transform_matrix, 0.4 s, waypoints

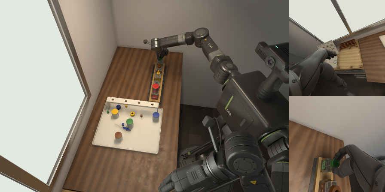R 162 -763 127, 0 2 -100, -78 -63 -1, 24, tips 15 26 124, 24 65 125, 6 66 125, -10 43 56, -22 42 51. L 478 234 560, 0 0 -100, -100 0 0, 96, tips 15 12 123, 21 -106 124, 4 -106 125, -13 -107 122, -28 -104 102. Base. Camera 618 339 1154, -17 -59 -79, -96 28 0
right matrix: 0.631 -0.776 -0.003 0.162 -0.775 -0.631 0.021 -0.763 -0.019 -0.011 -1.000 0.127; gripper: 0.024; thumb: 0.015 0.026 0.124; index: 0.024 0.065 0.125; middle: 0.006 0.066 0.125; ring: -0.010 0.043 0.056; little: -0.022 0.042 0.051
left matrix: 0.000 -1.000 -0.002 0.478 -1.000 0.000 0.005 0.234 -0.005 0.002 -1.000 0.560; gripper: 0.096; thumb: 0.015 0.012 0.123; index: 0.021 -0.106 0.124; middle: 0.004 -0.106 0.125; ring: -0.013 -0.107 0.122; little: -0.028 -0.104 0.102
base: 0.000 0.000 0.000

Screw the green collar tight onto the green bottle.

right matrix: -0.042 -0.999 -0.009 0.163 -0.999 0.042 0.023 -0.763 -0.023 0.010 -1.000 0.126; gripper: 0.026; thumb: 0.014 0.025 0.124; index: 0.024 0.066 0.125; middle: 0.006 0.067 0.125
left matrix: 0.000 -1.000 -0.004 0.478 -1.000 0.000 0.004 0.234 -0.004 0.004 -1.000 0.560
